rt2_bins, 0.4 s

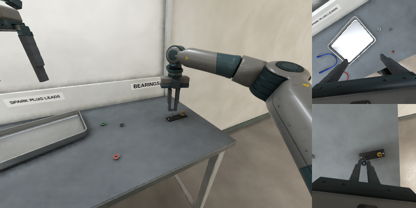R 664 -134 77, -1 0 -100, 0 -100 0, 22. L 515 374 284, 0 0 -100, 0 -100 0, 128. Base. Camera 146 -6 368, 89 -7 -45, -8 -100 0

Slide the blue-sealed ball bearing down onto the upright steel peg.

0 130 127 120 128 128 128 255 128 128 128 128 128 128 0 128 128 128
